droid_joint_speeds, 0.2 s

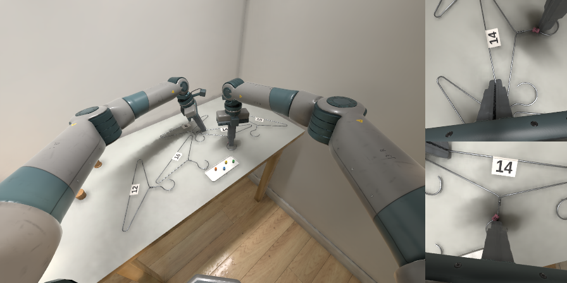R joints 85 6 -96 58 -88 86 36, 707 -13 19, -9 -3 -100, 28 -96 1, 0. L joints 75 23 -77 56 -90 72 -46, 798 132 16, 10 -35 -93, -97 -25 -1, 1. Torso joints 660. Base. Camera 138 10 588, 70 8 -71, 11 -99 0

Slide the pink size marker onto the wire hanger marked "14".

[-0.01, -0.04, 0.01, -0.11, 0.00, -0.02, 0.02, 1.00, 0.00, 0.00, 0.00, 0.00, 0.00, 0.00, 0.00, 1.00, 0.000, 0.000, 0.000, 0.00]
